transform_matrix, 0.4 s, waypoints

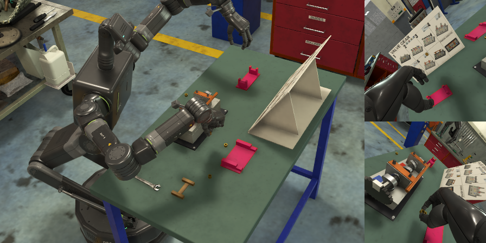R 524 -150 941, 0 0 -100, 28 96 0, 0, tips 15 36 124, 16 58 126, 7 44 63, -10 42 56, -22 41 51. L 568 283 1062, 0 0 -100, -93 37 0, 46, tips 14 -16 125, 24 -76 125, 6 -77 125, -10 -40 66, -21 -39 59. Camera 797 -1372 2119, -22 71 -67, 97 23 -7
right matrix: -0.959 0.283 -0.002 0.524 0.283 0.959 -0.002 -0.150 0.001 -0.003 -1.000 0.941; gripper: 0.000; thumb: 0.015 0.036 0.124; index: 0.016 0.058 0.126; middle: 0.007 0.044 0.063; ring: -0.010 0.042 0.056; little: -0.022 0.041 0.051
left matrix: -0.371 -0.929 0.000 0.568 -0.929 0.371 0.001 0.283 0.000 0.001 -1.000 1.062; gripper: 0.046; thumb: 0.014 -0.016 0.125; index: 0.024 -0.076 0.125; middle: 0.006 -0.077 0.125; ring: -0.010 -0.040 0.066; little: -0.021 -0.039 0.059

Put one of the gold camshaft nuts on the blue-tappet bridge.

right matrix: -0.995 -0.096 -0.010 0.484 -0.096 0.995 0.002 -0.113 0.010 0.003 -1.000 1.008; thumb: 0.016 0.047 0.120; index: 0.018 0.046 0.121; little: -0.021 0.041 0.051
left matrix: -0.372 -0.928 0.000 0.568 -0.928 0.372 0.001 0.283 -0.001 0.001 -1.000 1.062; thumb: 0.015 -0.016 0.124
